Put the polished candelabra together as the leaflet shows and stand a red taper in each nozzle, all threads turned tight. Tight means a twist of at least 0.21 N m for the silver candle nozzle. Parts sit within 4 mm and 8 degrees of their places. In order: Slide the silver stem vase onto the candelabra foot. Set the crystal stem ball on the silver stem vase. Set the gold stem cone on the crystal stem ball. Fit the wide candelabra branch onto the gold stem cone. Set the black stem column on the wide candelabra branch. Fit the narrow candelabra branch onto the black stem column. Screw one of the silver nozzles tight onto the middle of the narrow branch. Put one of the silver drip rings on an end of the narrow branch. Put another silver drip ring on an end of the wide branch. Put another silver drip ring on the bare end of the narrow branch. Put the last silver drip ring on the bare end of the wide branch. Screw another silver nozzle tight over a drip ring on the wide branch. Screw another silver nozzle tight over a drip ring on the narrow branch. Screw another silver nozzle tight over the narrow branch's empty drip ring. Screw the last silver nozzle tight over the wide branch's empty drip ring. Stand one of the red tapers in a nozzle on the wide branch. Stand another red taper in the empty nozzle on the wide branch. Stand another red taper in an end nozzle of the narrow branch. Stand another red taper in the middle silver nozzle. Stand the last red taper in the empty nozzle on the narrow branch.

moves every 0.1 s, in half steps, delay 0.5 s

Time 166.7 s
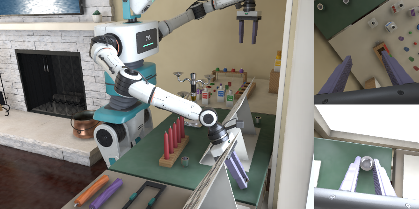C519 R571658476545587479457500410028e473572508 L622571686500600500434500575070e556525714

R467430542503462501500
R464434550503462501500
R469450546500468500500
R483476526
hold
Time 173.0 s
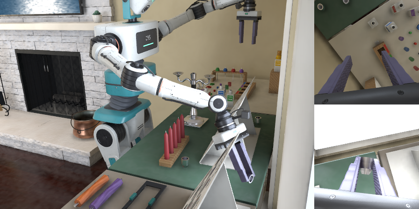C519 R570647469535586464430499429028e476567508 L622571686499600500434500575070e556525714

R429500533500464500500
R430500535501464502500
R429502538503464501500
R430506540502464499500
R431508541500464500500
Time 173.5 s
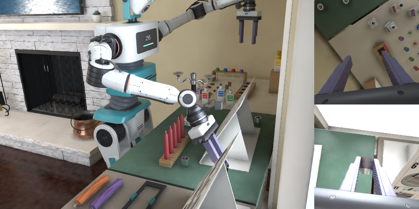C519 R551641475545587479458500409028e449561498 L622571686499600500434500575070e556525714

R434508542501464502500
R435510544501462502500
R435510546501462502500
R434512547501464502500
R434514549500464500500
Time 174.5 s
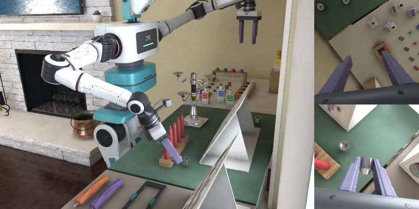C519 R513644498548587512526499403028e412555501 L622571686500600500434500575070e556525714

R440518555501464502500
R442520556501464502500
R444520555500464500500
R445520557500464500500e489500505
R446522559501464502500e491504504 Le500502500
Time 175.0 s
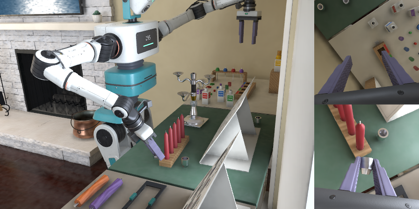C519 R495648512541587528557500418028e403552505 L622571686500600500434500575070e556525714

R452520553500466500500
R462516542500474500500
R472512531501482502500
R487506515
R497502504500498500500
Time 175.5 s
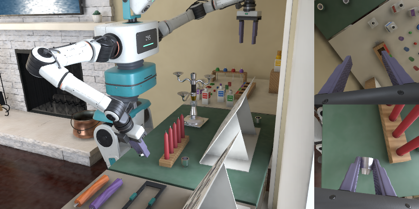C519 R479654528529587541582500443028e400551507 L622571686500600500434500575070e556525714

hold
hold
R500502500
R500506500
R500508500
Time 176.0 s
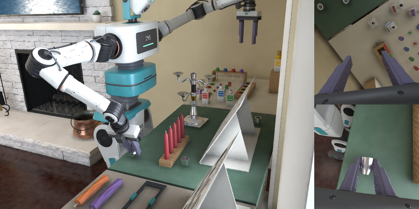C519 R470657538519587546592500461028e399551507 L622571686500600500434500575070e556525714

R502508499
R502508499
R500508500
R498506501
hold
hold
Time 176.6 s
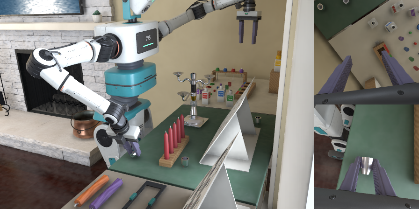C519 R470659538519587546592500461028e400551507 L622571686500600500434500575070e556525714

R500502500500500500516
hold
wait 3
R500500500
hold
hold
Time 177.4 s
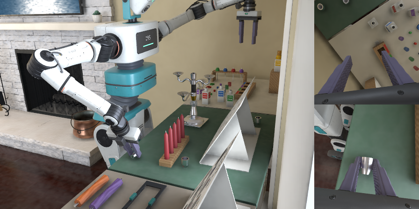C519 R471660538519587546592500461028e401552506 L622571686500600500434500575070e556525714

R495480489
R492460479500500500507
R493456477498500501500
R494462478496498502500
R499474483487498506500
R504486489478500510500
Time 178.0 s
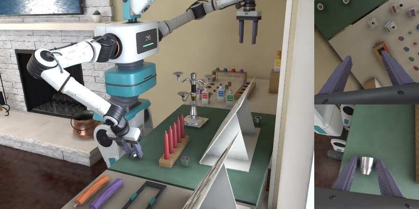C519 R470660538519587546592500461044e401552506 L622571686500600500434500575070e556525714

R509494491471500514500
R511496490468500513500
R514496491468500513500
R514498493467500514500
R515498495467500514500
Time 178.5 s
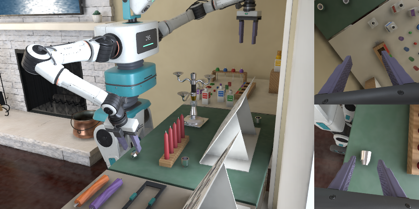C519 R469650532516591539592500462051e395548510 L622571686500600500434500575070e556525714

R514498498467502514500
R513498499467502514500
R512498501467500514500e587536474
R510498502467500514500e599536480
R510498502467500514500
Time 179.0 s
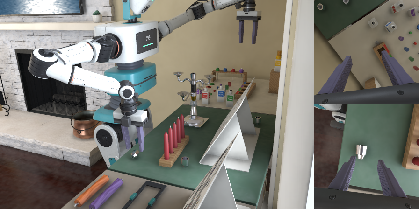C519 R472649530504599510593500462051e402551506 L622571686500600500434500575070e556525714

R505496506467500515500
R502494508467500515500
R498494510467500514500
R494494510468502513500e601534523
R492494511468500513500e607520529
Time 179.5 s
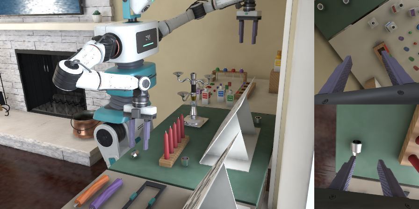C519 R476648530491597478592500462051e424561499 L622571686500600500434500575070e556525714

R489494510467500515500e622496538
R486492509467500515500e629478549
R485492505467500514500e618480557
R484494503470502512500e591492557
R486498504476502511500e566500551
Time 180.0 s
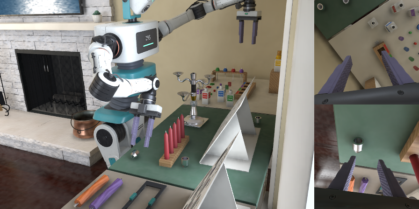C519 R475647533479584450592500461051e453573501 L622571686500600500434500575070e556525714

R487508506486500507500e549500543
R486518507e532498531
R491514504
hold
hold
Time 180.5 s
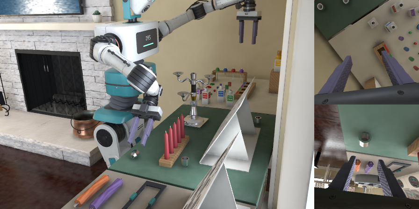C519 R472645534469561427592500461051e484571515 L622571686500600500434500575070e556525714

hold
R501526502e517498518
R501550502e523510529
R500552500
R500546500500500500500
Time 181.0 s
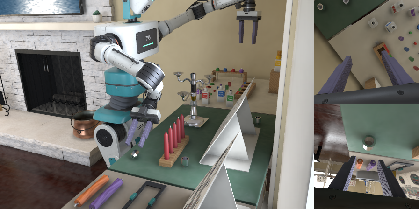C519 R469648535468557425592500461051e492571521 L622571686500600500434500575070e556525714

R500526500
R500508500
hold
R500500500500500500467
hold
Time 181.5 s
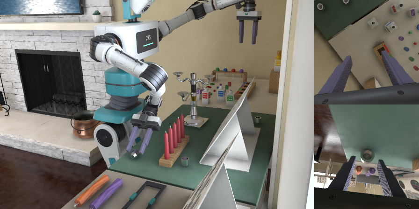C519 R469657535468557424592500461051e494573526 L622571686500600500434500575070e556525714

hold
hold
hold
hold
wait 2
R500480500
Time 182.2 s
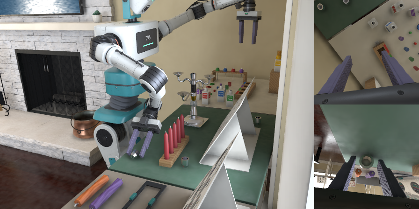C519 R470659535468557424592500461045e494575527 L622571686500600500434500575070e556525714

R501462502502500499500
R512460507511500495500
R527466514519502493500
R539468521526502490500
R546464527532502487500
R548462531533500486500
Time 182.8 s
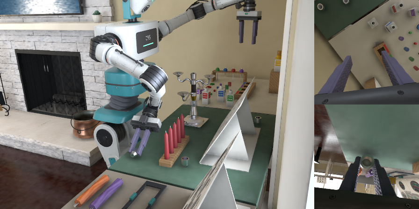C519 R470656535468558425592500461028e494574526 L622571686500600500434500575070e556525714

R548462532533500486500
R549462534531502486500
R549462534531502485500
R548462537533502486500
R547462538533502486500
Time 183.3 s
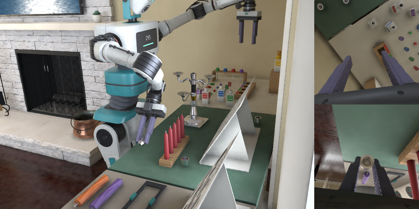C519 R479646541474576441592500460028e490560517 L622571686500600500434500575070e556525714

R547460540533500485500
R547460540533500485500
R546460540533502486500
R545460543533502486500
R545458545534502484500e464490490
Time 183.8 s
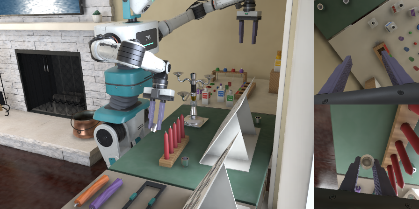C519 R493635551485594468591500459028e477547508 L622571686500600500434500575070e556525714

R545458548534502484500e466494489
R543458548533500485500
R541458549533500485500
R540458552534502484500
R537460555533502485500
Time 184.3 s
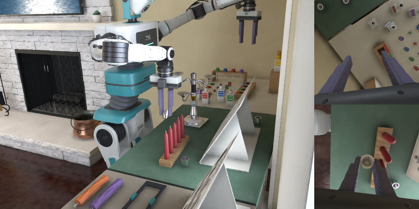C519 R505624562499600499591501458028e465544502 L622571686500600500434500575070e556525714

R532462558533502485500
R526464556531500485500
R516472548525500488500
R508484536518500491500
R502492519509500496500
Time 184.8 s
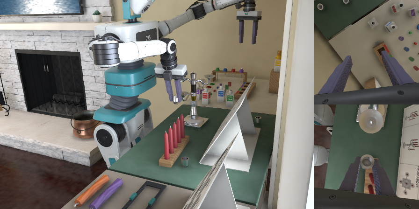C519 R517612576514594531590500457028e458544500 L622571686500600500434500575070e556525714

hold
R500500500
hold
hold
R502502504
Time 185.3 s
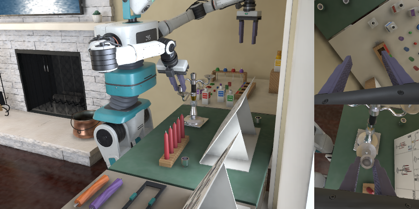C519 R522605589524583551590500457028e456548499 L622571686500600500434500575070e556525714

R503502507
R504502509
R504502509e510494502
R504502509502500499500e508496503
R504502509e508498503
R502502510
R504502509
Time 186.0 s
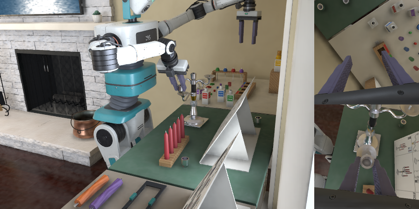C519 R523605590524583551590500457028e457548499 L622571686500600500434500575070e556525714

R504502509
R504502509
R504502509
R502502510
R504502509
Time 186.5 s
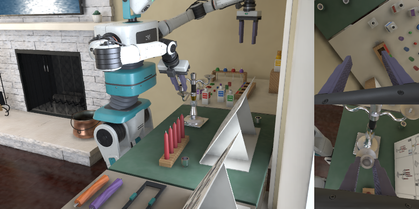C519 R524605592524582551590500457028e459547500 L622571686500600500434500575070e556525714

R504502509
R503502507
R503504505
R502508504
R501510502
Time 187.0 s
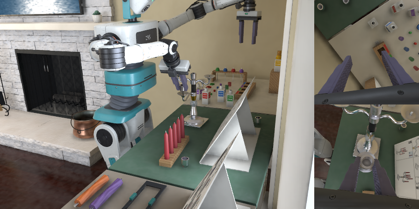C519 R525606595524582551590500457028e463548501 L622571686500600500434500575070e556525714

R500510500
R500508500
hold
hold
R500504500500500500515
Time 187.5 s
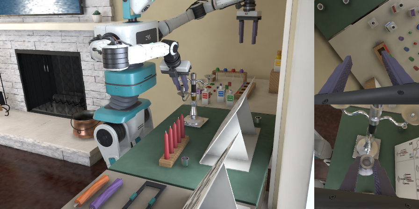C519 R526607597524582551590500457028e465548502 L622571686500600500434500575070e556525714

hold
hold
hold
hold
hold
hold
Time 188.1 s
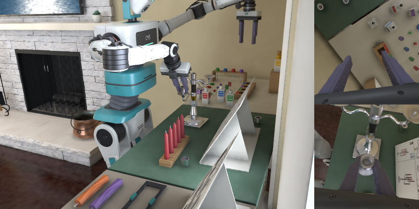C519 R526609597525582551590500457028e465549502 L622571686500600500434500575070e556525714

hold
R500498500496498502500
R499498498489494505500
R500500500484490508500
R500500500476486509500
R500500500472482511500
R500500500469482510500
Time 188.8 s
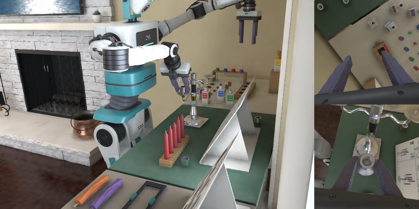C519 R526609597524582551590500457043e465549502 L622571686500600500434500575070e556525714

R499500498468482508500
R499500498470482507500e556462553
R499500498470482507500
R501500497469482506500
R502500499473484504500
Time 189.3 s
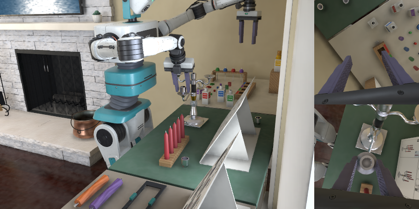C519 R526609597511593535595500469043e477543508 L622571686500600500434500575070e556525714

R500500500481490502500
R500500500487494501500
hold
R500500500
hold
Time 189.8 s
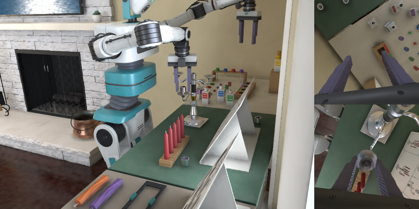C519 R526609596501600508599500486043e492533522 L622571686500600500434500575070e556525714

hold
R500500500500454500500
R500500500500406500500
R500500500502392499500e500514496
R500500500502392499500
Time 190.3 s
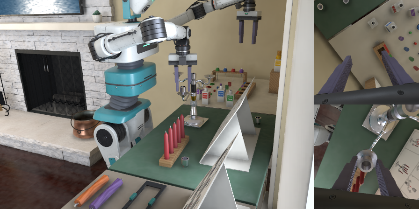C519 R526609596499600500599501490043e497531528 L622571686500600500434500575070e556525714

R500500500500392500500
R500500500500392500500
R500500500500392500500
R500502500500392500500e502508499
R500500500500392500500
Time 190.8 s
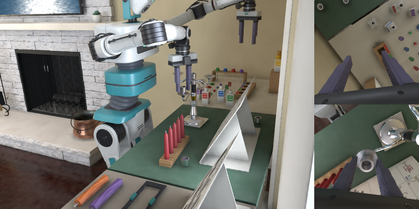C519 R526609596500600500585500553043e497533527 L622571686500600500434500575070e556525714

R500500500500392500500
R500500500500390500500
R500500500499398498500
R500500500500438500500
R500500500500480500500
